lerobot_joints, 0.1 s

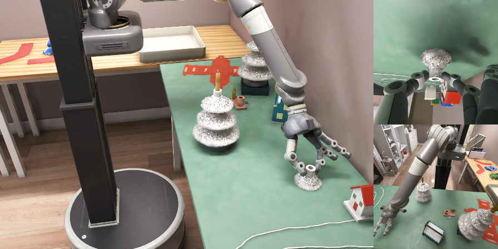R joints 14 80 -24 68 -38 22 -1, 656 -476 60, 11 -61 -79, 98 17 0, 27, tips 0 -27 176, 30 119 162, 0 23 178, -30 125 157. Torso joints 898. Camera 147 -1252 793, 12 83 -55, 99 -15 -2
{"j1.pos": 14.0, "j2.pos": 79.5, "j3.pos": -24.4, "j4.pos": 68.2, "j5.pos": -37.9, "j6.pos": 21.5, "j7.pos": -0.8, "grip.pos": 18, "thumb_x.pos": 0.0, "thumb_y.pos": -27.5, "thumb_z.pos": 175.8, "index_x.pos": 30.3, "index_y.pos": 119.4, "index_z.pos": 161.6, "middle_x.pos": 0.0, "middle_y.pos": 23.3, "middle_z.pos": 177.8, "ring_x.pos": -30.3, "ring_y.pos": 125.2, "ring_z.pos": 156.6, "t1.pos": 898.1}

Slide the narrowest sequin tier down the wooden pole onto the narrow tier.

{"j1.pos": 14.0, "j2.pos": 79.5, "j3.pos": -24.5, "j4.pos": 68.3, "j5.pos": -37.9, "j6.pos": 21.4, "j7.pos": -0.7, "grip.pos": 8, "thumb_x.pos": 0.0, "thumb_y.pos": -26.5, "thumb_z.pos": 175.8, "index_x.pos": 30.3, "index_y.pos": 124.5, "index_z.pos": 156.2, "middle_x.pos": 0.0, "middle_y.pos": 22.3, "middle_z.pos": 177.8, "ring_x.pos": -30.3, "ring_y.pos": 125.1, "ring_z.pos": 156.8, "t1.pos": 898.0}
